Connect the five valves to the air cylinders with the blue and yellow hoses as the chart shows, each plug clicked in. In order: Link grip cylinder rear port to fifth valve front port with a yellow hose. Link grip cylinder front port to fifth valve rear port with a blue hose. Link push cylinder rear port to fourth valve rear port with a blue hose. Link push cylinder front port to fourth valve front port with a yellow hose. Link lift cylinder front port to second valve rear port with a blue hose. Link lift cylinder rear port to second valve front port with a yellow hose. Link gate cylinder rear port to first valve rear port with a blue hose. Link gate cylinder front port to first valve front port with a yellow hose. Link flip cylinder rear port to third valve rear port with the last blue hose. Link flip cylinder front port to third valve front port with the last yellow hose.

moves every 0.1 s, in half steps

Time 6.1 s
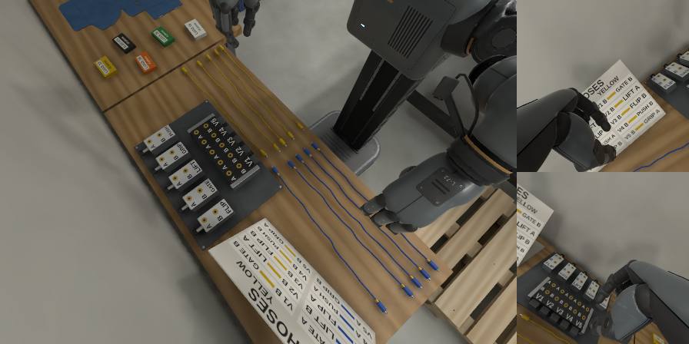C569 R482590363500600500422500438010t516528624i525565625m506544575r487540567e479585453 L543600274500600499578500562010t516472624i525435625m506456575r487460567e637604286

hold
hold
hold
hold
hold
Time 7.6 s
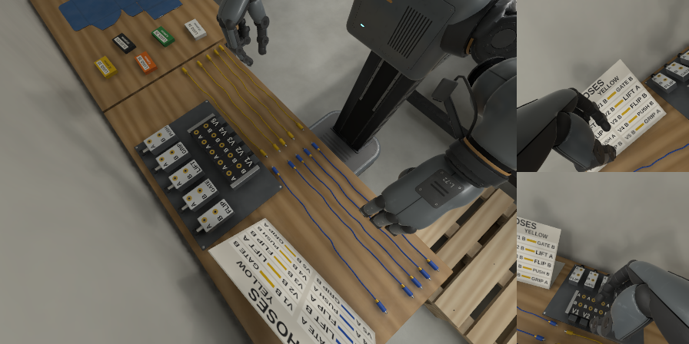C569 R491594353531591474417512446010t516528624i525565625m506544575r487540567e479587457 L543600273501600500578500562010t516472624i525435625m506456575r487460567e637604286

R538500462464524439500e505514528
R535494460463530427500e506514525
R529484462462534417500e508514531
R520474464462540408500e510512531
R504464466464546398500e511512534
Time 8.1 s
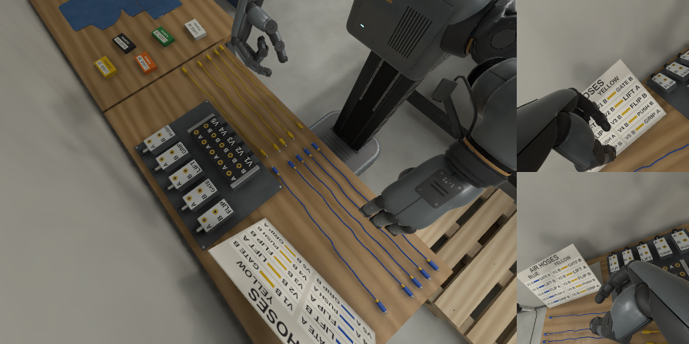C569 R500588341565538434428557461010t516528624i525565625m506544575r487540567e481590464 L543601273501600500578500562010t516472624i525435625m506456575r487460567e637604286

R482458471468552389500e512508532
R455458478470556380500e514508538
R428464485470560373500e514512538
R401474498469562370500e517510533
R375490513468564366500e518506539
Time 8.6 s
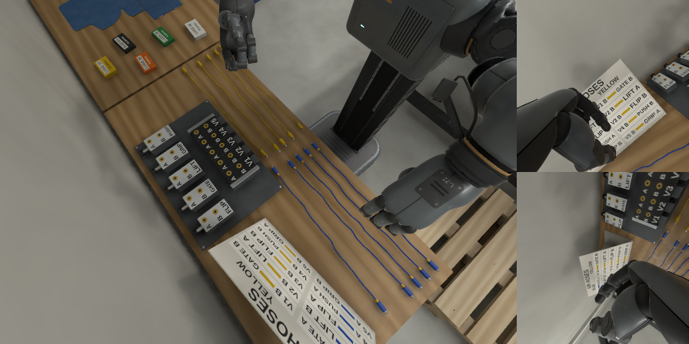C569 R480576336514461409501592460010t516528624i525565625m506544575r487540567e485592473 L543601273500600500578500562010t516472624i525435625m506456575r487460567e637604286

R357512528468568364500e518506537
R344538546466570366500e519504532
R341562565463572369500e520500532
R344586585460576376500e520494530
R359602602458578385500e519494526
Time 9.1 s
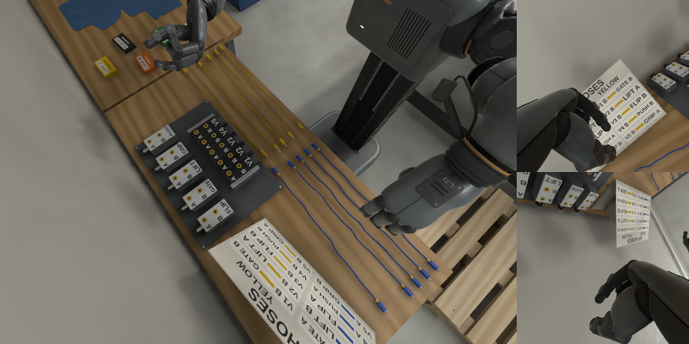C569 R436591353417481448545534417010t516528624i525565625m506544575r487540567e489592481 L543601273501600500578500562010t516472624i525435625m506456575r487460567e637604286

R375616618456582393500e519494524
R397622629458584406500e519492524
R417624637459584420500e516496521
R438620639460584432500e515494519
R459612638465582443500e515490519
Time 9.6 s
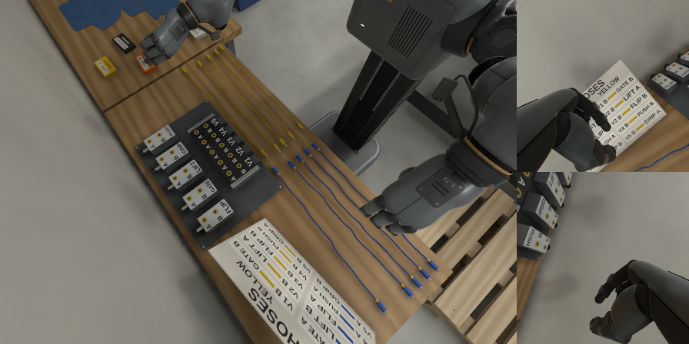C569 R412626390412547512478483404010t516528624i525565625m506544575r487540567e494591488 L543601273500600500578500562010t516472624i525435625m506456575r487460567e637604286

R476602632470578454500e511494512
R490588622474572463500e511494512
R499574612481564472500e511494512
R506560596484556479500e508496508
R509546578490548486500e503496503
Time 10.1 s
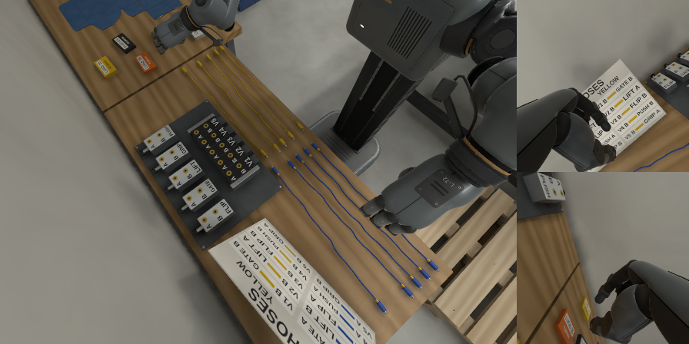C569 R412647420447573542424480438010t516528624i525565625m506544575r487540567e497589491 L543600273501600500578500562010t516472624i525435625m506456575r487460567e637604286

R511534559494536491500
R508524541497524495500
R506514523499514496500
R502504508500506498500
hold
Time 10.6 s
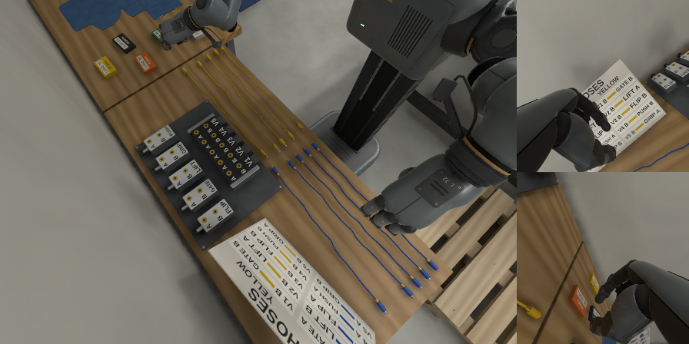C569 R414652428457577548414482452010t516528624i525565625m506544575r487540567e498588492 L543600273501600500578500562010t516472624i525435625m506456575r487460567e637604286

R500498498
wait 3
L498500500
L495504503502500500500
L485512508504500499500
L473520515506502499500
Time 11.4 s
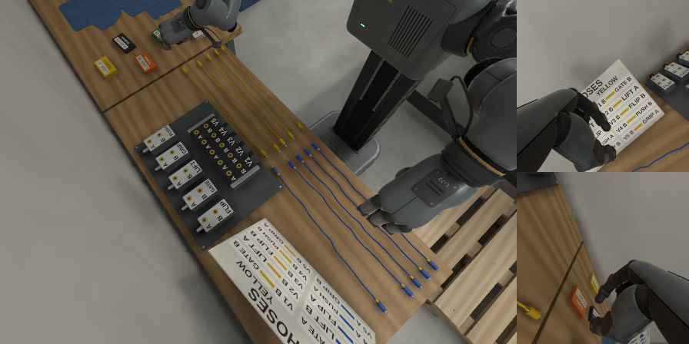C569 R414652428457577548414482451010t516528624i525565625m506544575r487540567e498588492 L541602274501600501578499562010t516472624i525435625m506456575r487460567e636604286

L460526522508502498500
L448534532510502498500
L439540542509502496500
L431544555509504494500
L424548567508506492500e429510497
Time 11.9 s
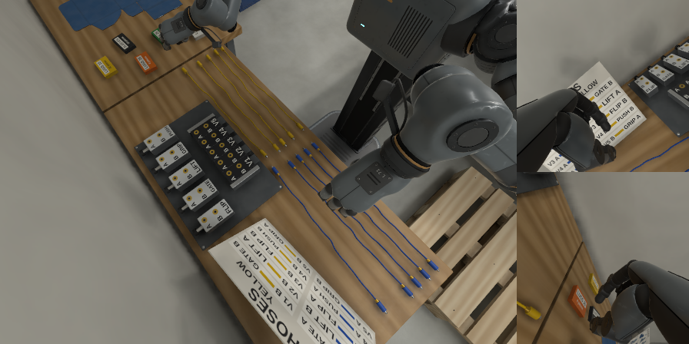C569 R414652428457577548414482451010t516528624i525565625m506544575r487540567e498588492 L527611284505599509579491560010t516472624i525435625m506456575r487460567e623607284

L421550580506506490500e422504501
L420552592501508489500e413496506
L421554605499510486500e408490511
L427556611492510485500e404484518
L434558616486510487500e405474524
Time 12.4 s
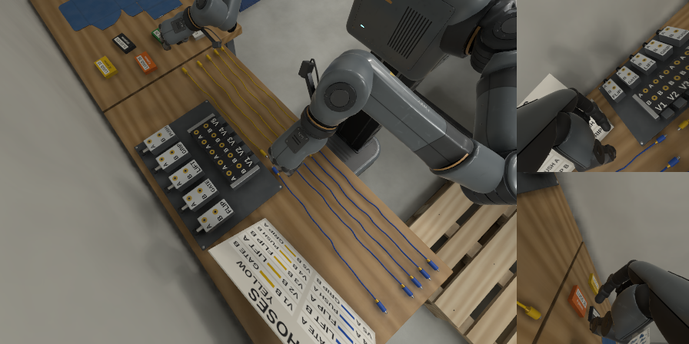C569 R414652428457577548414482451010t516528624i525565625m506544575r487540567e498588492 L507625308518598508582480554010t516472624i525435625m506456575r487460567e598605286

L445560615480510486500e405470532
L457560608474510488500e407468540
L467558597469510491500e416462544
L476558584466510494500e420456549
L484554568462508495500e428454551
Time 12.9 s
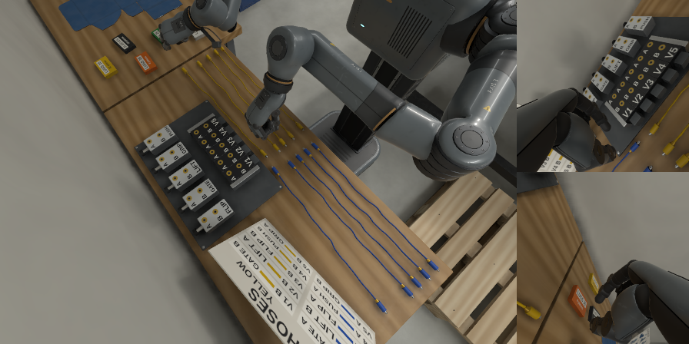C569 R414652428457577548414482451010t516528624i525565625m506544575r487540567e498588492 L496641334528594482584485552010t516472624i525435625m506456575r487460567e574595297

L490550550458508498500e438452555
L491542531459508502500e444458557
L492534518460508504500e454460555
L494526508462508505500e462458553
L493520498465506507500e469466549
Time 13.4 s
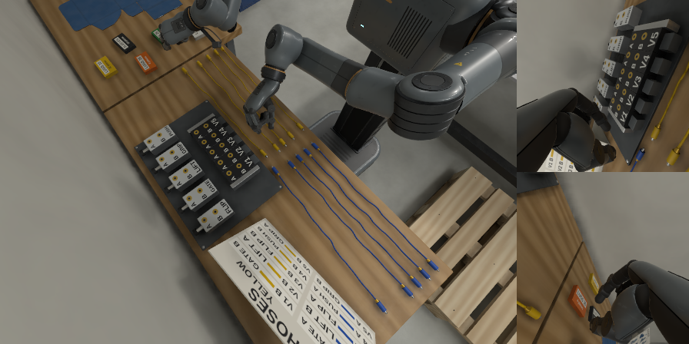C569 R414652428457577548414482451010t516528624i525565625m506544575r487540567e498589492 L494652340525580446588504548010t516472624i525435625m506456575r487460567e560584313

L492510492469506508500e477470541
L494508491475506506500e482476535
L496504491481504505500e488484526
L496500493487502505500e492492517
L499500496493502504500e496494509
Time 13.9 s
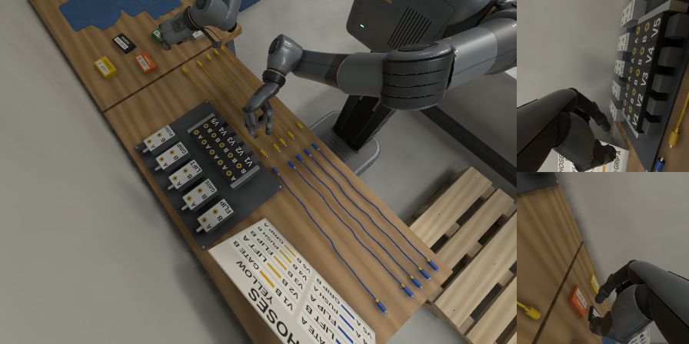C569 R414652428457577548414482451010t516528624i525565625m506544575r487540567e498588492 L492653337519568429589519542010t516472624i525435625m506456575r487460567e555579321

hold
hold
hold
R500520500 L498520499506502500500
R500544500 L497542495515506502500
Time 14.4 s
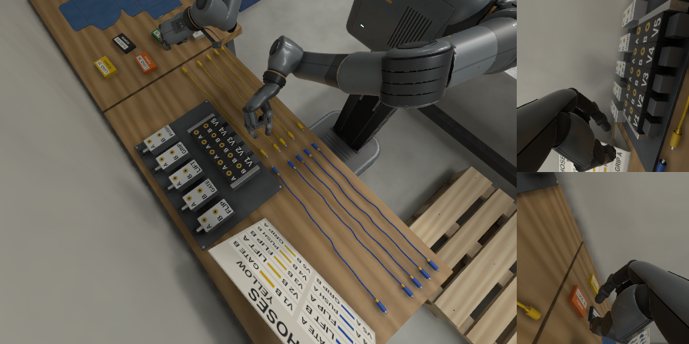C569 R414653428457577548414482451010t516528624i525565625m506544575r487540567e498589492 L492654337517568429589520541010t516472624i525435625m506456575r487460567e555579321

R500560500 L499556494519508503500
R502560500 L501558496521508503500
R502556501 L505554497519508503500e513518476
R502546501 L507544496517506504500
R500528500 L503524497511504501500
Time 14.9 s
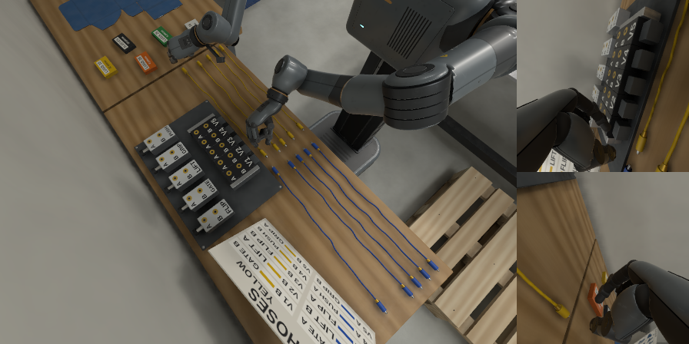C569 R414668428457577548414482451010t516528624i525565625m506544575r487540567e496598490 L492669336511580441591515538010t516472624i525435625m506456575r487460567e558585315

L501508498
hold
R500498502
R500500502500500502500 L502500500
R500514498505500505500 L503508497
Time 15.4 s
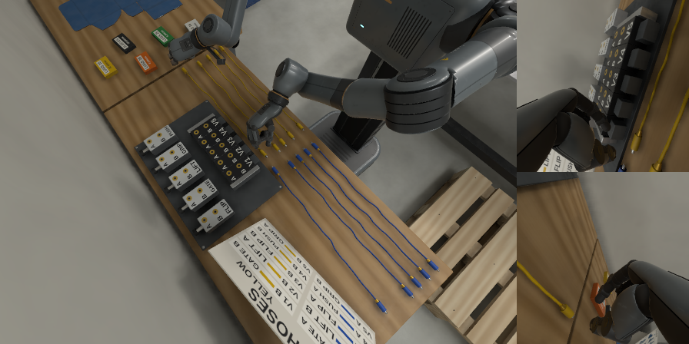C569 R414669428457576548415482451010t516528624i525565625m506544575r487540567e496599490 L492670336511581442592515537010t516472624i525435625m506456575r487460567e559585314

R499528496510500508500 L504518493
R499536494513500511500 L504524491
R499536496513500511500e492536484 L504526491500502500500
R501530498508500508500e492526484 L502528493
R500518498 L501530498
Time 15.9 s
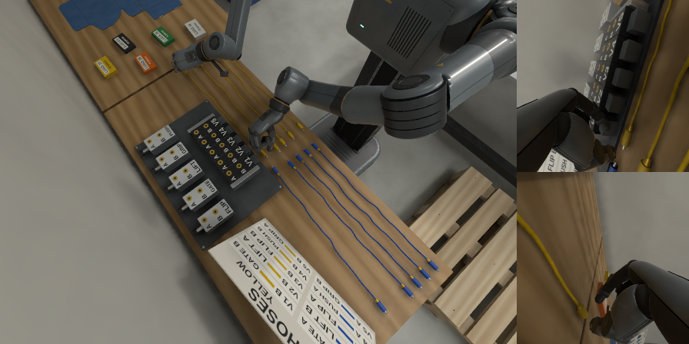C569 R413677428451568555416480450010t516528624i525565625m506544575r487540567e493608486 L493676334510581442592515537010t516472624i525435625m506456575r487460567e559589313

R500512500502500501500 L502530500
R502512500 L502530500500498500500
R500510500 L500520502500492500500
R500508500 L499510504500484500500
R500506500 L500504506500478500500e485514522
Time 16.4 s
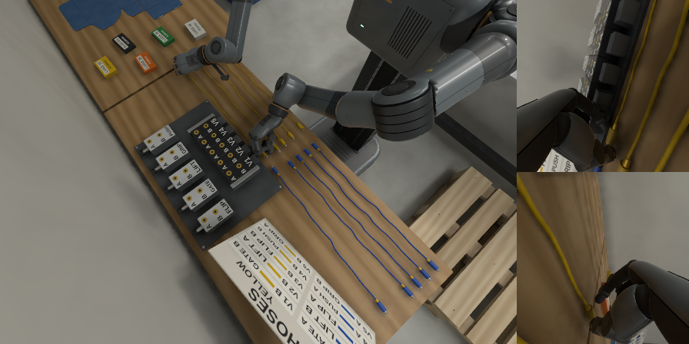C569 R413680427450567556416480449010t516528624i525565625m506544575r487540567e493610485 L493682334514581443589515542010t516472624i525435625m506456575r487460567e557594316

R500506502 L502502508500474500500
R500506500 L502500508500468500500t501501500
R502508500 L502502508500464500500t502501500
R500506500 L502502510500466500500
R500506500 L502502510500470500500t502502500
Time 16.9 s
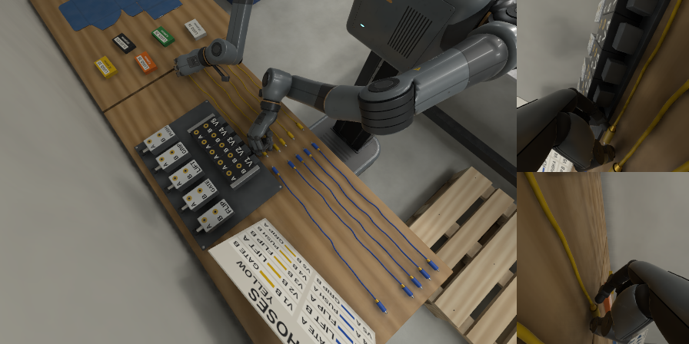C569 R413682428450567556416480449010t516528624i525565625m506544575r487540567e493611485 L494682337529581449574515566009t516471624i525434625m506456575r487460567e553600322

L502502508500474498500
R500502500 L501502506500480498500t502503500
R500502500t502499500 L503504503500486500500
R500504500 L503504503500492500500
L500504502500496500500i500501500
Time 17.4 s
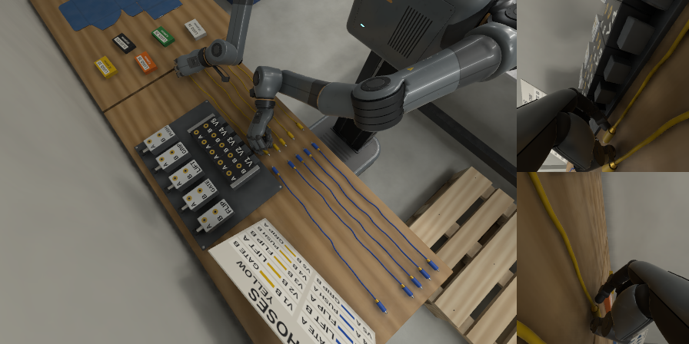C569 R413682428450567556416480449010t515528624i525565625m506544575r487540567e493612485 L494682338537581454562515577010t517471623i525434625m506456575r487460567e552604326

Rt502499500 Lt502503501
Rt503499500 Li500502499
Rt503498500 Lt502503501
Rt502502500i500497500 Lt501501501i500504500
Rt501504500i499494500 Lt501497500i500503500
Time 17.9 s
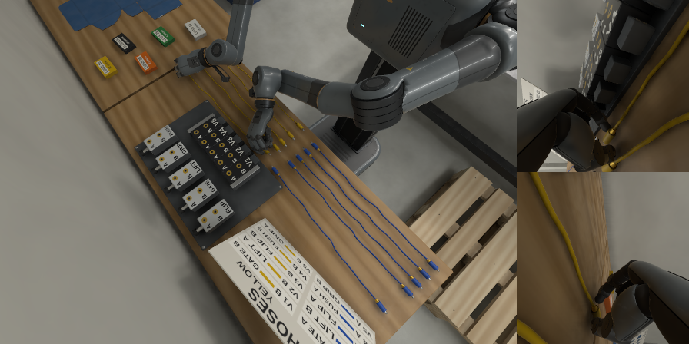C569 R413682428450567556416480449010t516528623i525565625m506544575r487540567e493612485 L494682338538581455561515578009t517471623i525436625m506456575r487460567e552604327

Lt500497500i499504500
Rt501504500i499494499 L500504500t500496500i499506500
Rt500504500i499492499 Lt500496500
Rt500504500 Lt500496500i499506499
Ri499493499 Lt500496500i499509499
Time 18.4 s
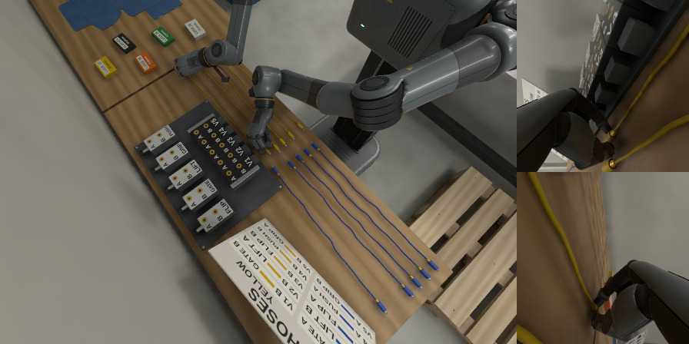C569 R413682427450567555416479449001t516534623i525559626m506544575r487540567e493612485 L494682338537581454561516578003t517467623i525439626m506456575r487460567e552604327

Rt501500500i500496499 Lt500496500
R500504502t501503499i499493498m500500499r500500499 Lt500496500i499504499
Rt501508498i499489496m500500497r500500497 Lt501498499i500506497
Rt501510497i499487495 Lt501494498i499510496m500500498r500500498
Rm500500497r500500497 Lt502491497i499514495m500500497r500500497
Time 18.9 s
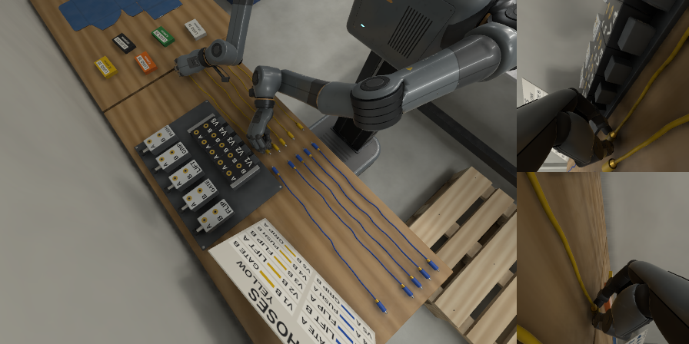C569 R413682427450567555416479449000t516535623i524557625m506544572r487540564e493612485 L494682338537581454561516578000t516465623i524442625m506456574r487460566e552604327

R500500502t502510497m500500497r500500497 L500500500
R500484502m500500497r500500497 L500484500m500500497r500500497e499482496
R500462500i499488496m500500497r500500497 L500462498t502490497m500500497r500500497
R506440492498498500500t502507498i499492497m500500497r500500497 L502442493500504500500t502493498i499507497m500500497
R516432482498492500500t502504499i499494498m500500497r500501498 L507434486499510502500t502496499i500505499m500500497r500500497e513450468
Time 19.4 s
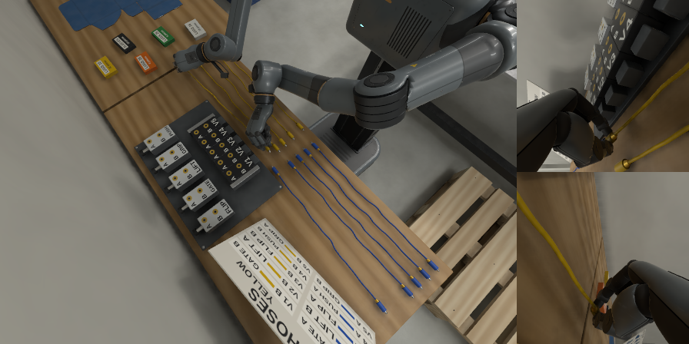C569 R413675427450567555416479449000t515535623i524556625m506544568r487540560e494607487 L494675338537581454562515577000t515465623i524444625m506456570r487460562e552599324

R532442463497482503500 L510442473497520505500m500500497r500499498e518426465
R546458447495472503500r500501500 L514458459498530507500e528422456
R553474439493468504500t502506499 L517472452498534509500t502495499i500506498e538440447
R554482437493468504500t502507498i499493497 L517482452498536509500t502493498i500507497r500499499
R555490439493468504500t502508498i499492497r500501499 L517488452496536507500t502492498i499508497m500500499e550472444
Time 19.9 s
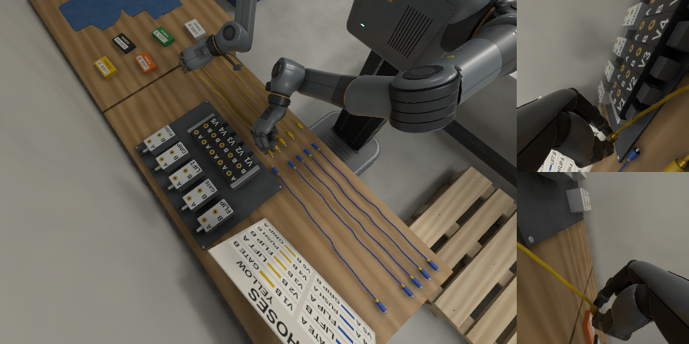C569 R425665413437568538432474432000t516534623i524556625m506544566r487541559e496600490 L498665328518582445579521558000t516465624i524444625m506456567r487459560e561582312

R553490439493468504500t502509497i499491497m500501499 L517490452496534507500t502491497i499508497m500499498r500499498e554480445
R551492440493468504500t502510497i499490496m500501498r500501498 L517490452498534509500t502490497i499509497r500499498e562474445
R551492442495468503500t502509498i499491497 L517488452498534509500t502489497i499511496m500499498e562470453
R546494447495472503500t503509497i499490496m500500498 L518490456498530507500e557476463
R540494455495476503500t503511497i499489496 L515492463498526507500r500500499
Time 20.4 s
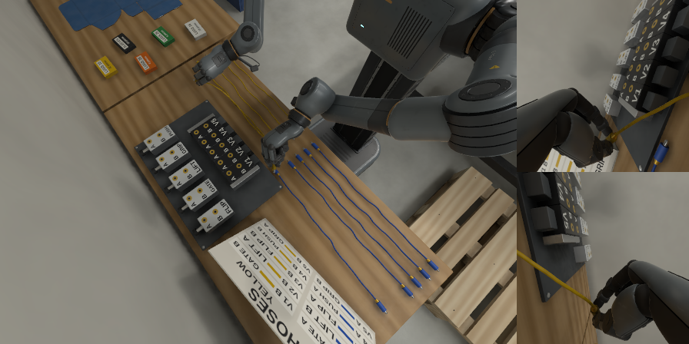C569 R438662397427566514454468417000t515535623i524556625m506545564r486542557e496600491 L502662315495581441591528531000t515464623i524444625m506455564r486457557e576575299

R530496465495480503500t503509498i499490497 L511494470497522505500t503490497m500500499
R522496474496484501500t503506499i500494498 L507498478499516504500t503491497i499509496
R513498484t503504499m500500502r500500501 L503498487500508502500t503494498i499506498
Rm500500503r500499502 L503500495t503496499i500504499m500501501r500500501
Lt503495499m500501503r500501502
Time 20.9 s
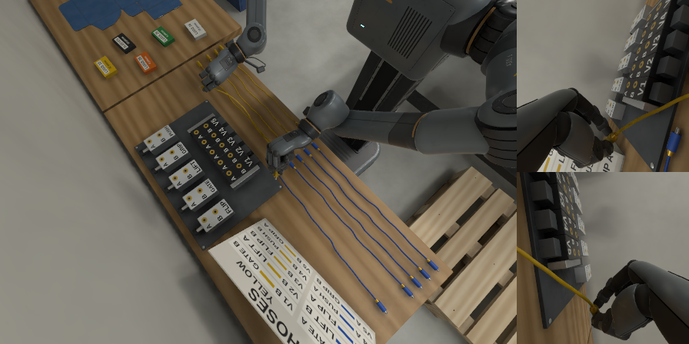C569 R443662390425566504464465413000t517534624i524556625m506545565r487542558e496601491 L503661311486580442593531519000t516465623i524443625m506455563r486457556e584574294

Rt501506498i499495498m500499502r500499502 Lr500501503
Lm500500503
R500502500t501508498i499494498 L500502500t501494498i499507497
R498516499t502510497i499490497m500500499r500501499 L500516502502500501500t501491497i499510496m500500499r500500499
R495532497m500501498r500501498 L500534502504500501500i499510496r500499498
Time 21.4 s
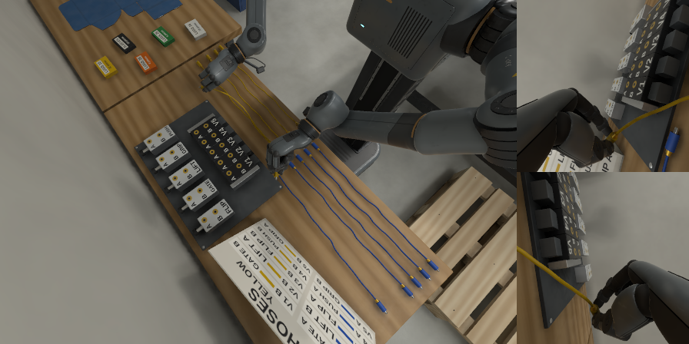C569 R443663390425566504464465413000t516535623i524557625m506544567r487541560e496602491 L503662311485580442593531520000t516465623i524444625m506456567r487458559e584575294

R494548493500498498500i499489496 L500552502506502500500t502489497i499510497m500500497e486528501
R494556493499498496500m500501498r500501498e495536487 L500560502506502500500t503489497m500499498e491544496
R495556495i499490496e495534487 L503556503r500500499e499558488
R497548497e497532488 L504548501502500500500t501495498i499507497r500500499e498552492
R502536500e500524492 L502536500502500500500t501494498i499508496
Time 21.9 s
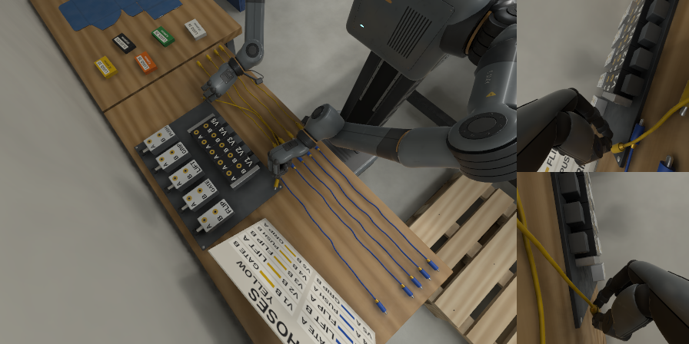C569 R441676389426567504464465413000t516535623i524556625m506545564r486543557e495611488 L504677312485582445593530520000t517459622i524449624m506455564r486458557e582586293

R502524501 L500524500t500500502i500501501m500501511r500502510
hold
Lt501499501
Lt501495499i499507498
Lt502491497i499510496m500500498r500500498
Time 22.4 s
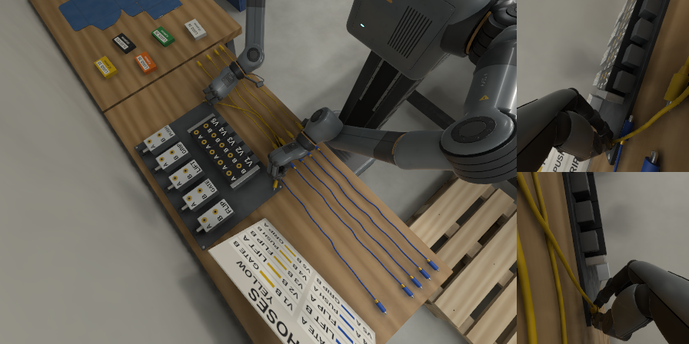C569 R442679389426567504464465413000t516535623i524556625m506545564r486543557e495613487 L504679312485583446593530520000t516459624i524449625m506456575r487460567e581588293

R500500500 L500500500t502489496i499512495m500500497r500500497
Lt502491497i499510496
Lt502495499i499506498m500500497r500500497
Lm500500497r500500497
Lt503499500i500499500m500500497
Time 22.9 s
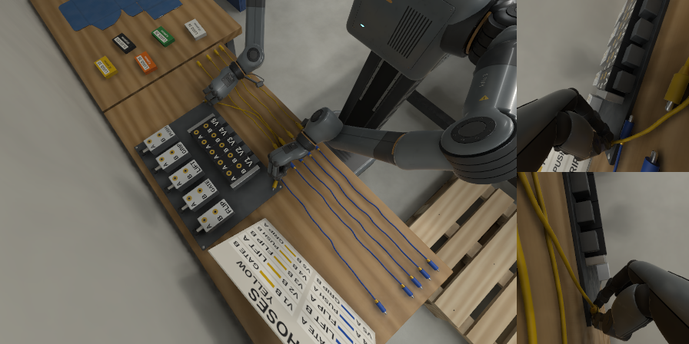C569 R442679389426567504464465413000t516535623i524556625m506545564r486543557e495613487 L504679312485583446593530520000t514459623i524452624m506456570r487460562e581588293

Lt503499500i500498501m500500501r500500501
Lr500500502
Lt502502500i500495501m500500503r500500503
Lt502508500i501489501m500500503r500500503
Lt502513500i501483502m500500504r500500503
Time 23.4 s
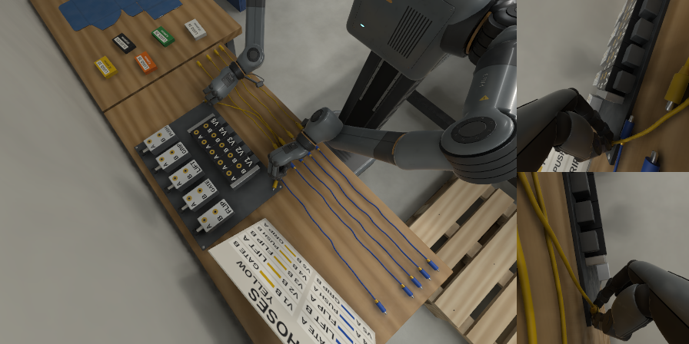C569 R442679389426567504464465413000t516535623i524556625m506545564r486543557e495613487 L504679312485583446593530520000t515461624i524448625m506456572r487460564e581588293

Lt502512500i501487500
Lt501509500i501492499
Lt500503500r500500501
hold
hold
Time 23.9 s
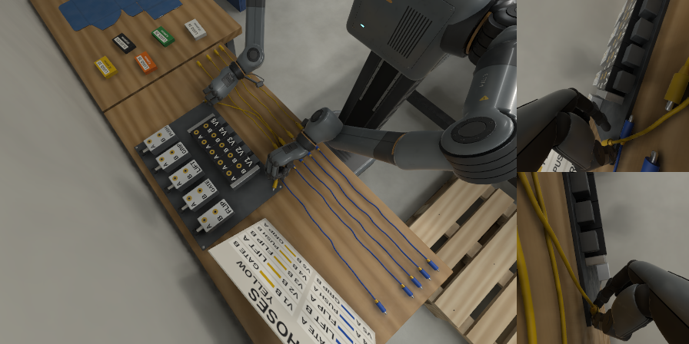C569 R442679389426567504464465413000t516535623i524556625m506545564r486543557e495613487 L504679312485583446593530520011t517473624i525435625m506456575r487460567e581588293

L500498498498504499500
L500494498493508498500
L499492496489510497500e505498497
L499492494486514495500e516508490
L498494492484518494500e515508492
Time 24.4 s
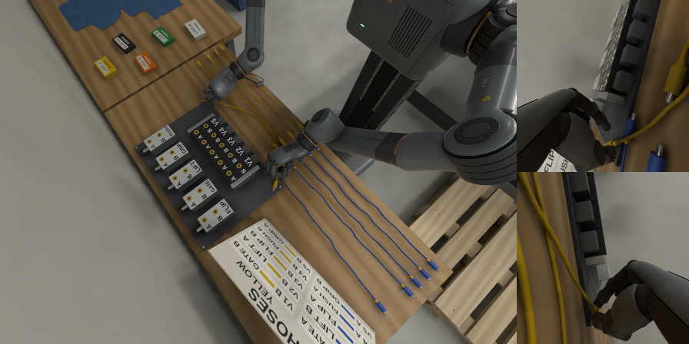C569 R442679389426567504464465413000t516535623i524556625m506545564r486543557e495613487 L503678311483579441595528511011t517473624i525434625m506456575r487460567e583588292

L500496492482520494500e515506492
L500498492480520495500e515510492
L499500494482520494500e513504493
L499502494484516494500
L499500496486514495500e507502496
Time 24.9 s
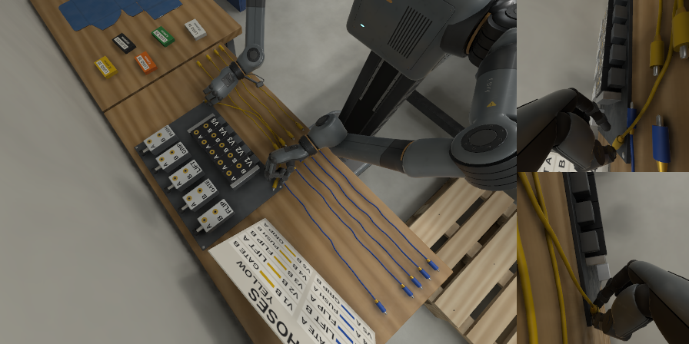C569 R442680389426567504464465413000t516535623i524556625m506545564r486543557e495613487 L503677308476570432597523489011t517473624i525434625m506456575r487460567e586589291

L500500498491510498500
L501500496494506500500e513510493
L501500498498504499500
hold
hold
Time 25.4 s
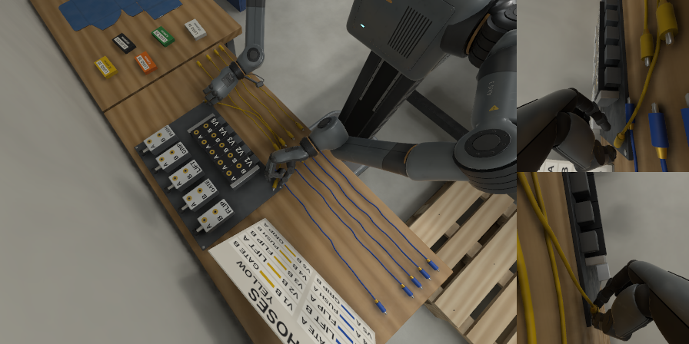C569 R442679389426567504464465413000t516535623i524556625m506545564r486543557e495613487 L502677308473567431596520483011t517473624i525434625m506456575r487460567e588591290

hold
L502508500500498500500
L502518501
L502520501500498500500
L502516500
L500510500
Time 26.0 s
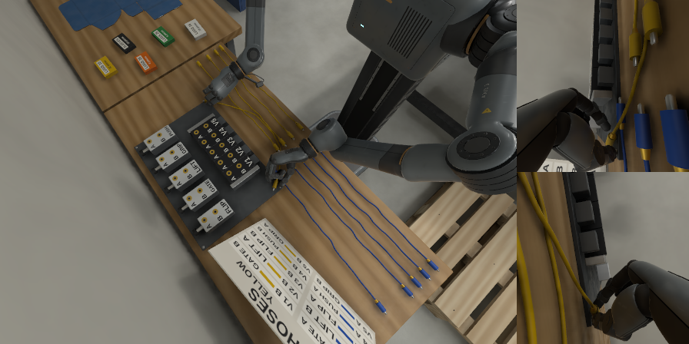C569 R442679389426567504464465413000t516535623i524556625m506545564r486543557e495613487 L503681308474567430597520484011t516473624i525434625m506456575r487460567e587594290

hold
hold
Lt502500500
Lt502499500i500503500
Rt503509498i499493497m500500499 Li500505500
Rt503508498i499493498
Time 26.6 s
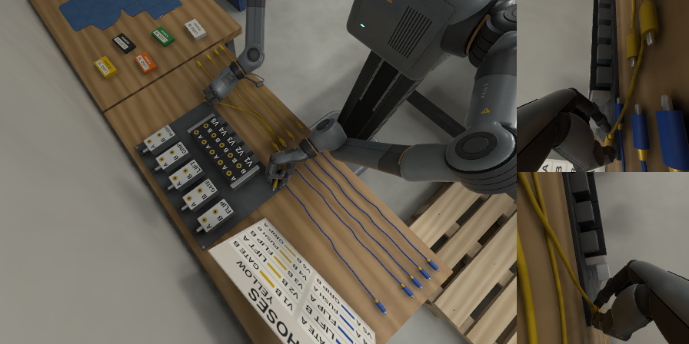C569 R442679389426567504464465413000t516535623i524556625m506545564r486543557e495613487 L503681308474567430597520484009t515473624i525438625m506456575r487460567e587594290

Rt503507498i500494498m500499500 Li500505500
Rm500499501r500499501 Li500505500
Rt502506499m500500502 Li500505500
Rm500500502r500499502 Li500506500
Rt502505499m500500502 Li499507500
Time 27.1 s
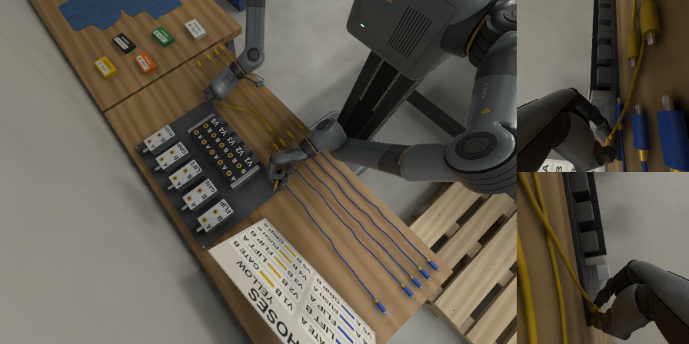C569 R442679389426567503464465413000t516534624i524557625m506545565r487542558e495613487 L503681308474567430597520484007t515473624i524443626m506456575r487460567e587594290

Rt502506498i500494498 Li499507499
Rm500500501r500500501 Lt502494499i500505498m500500499r500500499
Rm500500501 Lt502490498i500507496m500500497r500500497
L502504500t502487497i499509495
Lm500500497r500500497
